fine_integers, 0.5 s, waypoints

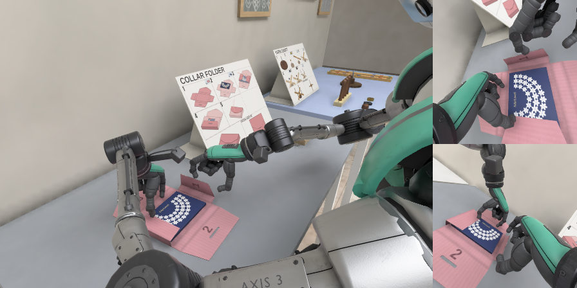R 475 14 889, 27 24 -93, 91 25 33, 37, tips 15 11 113, 15 83 114, 6 44 74, -10 41 66, -22 39 60. L 570 103 839, -11 7 -99, -53 84 12, 48, tips 13 -4 122, 15 -90 123, 6 -43 74, -10 -40 66, -22 -39 59. Base. Camera 134 456 1289, 51 -73 -46, -81 -58 1
47509,1432,88852,18018,24214,5591,3730,1495,1096,11348,1483,8285,11423,602,4367,7444,-985,4056,6587,-2160,3932,5958,56953,10300,83933,8590,-29253,-1549,4783,1276,-360,12220,1471,-8968,12347,590,-4319,7400,-1019,-4006,6620,-2168,-3872,5948,0,0,0

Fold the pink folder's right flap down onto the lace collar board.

52607,-3266,87333,20250,21881,7700,3854,1483,1090,11349,1484,8361,11503,591,4382,7529,-955,4040,6574,-2092,3857,5963,56979,10340,83444,8511,-29270,-1393,4339,1156,-699,12315,1552,-8825,12444,589,-4318,7390,-1025,-4026,6653,-2142,-3872,5931,-19,12,2
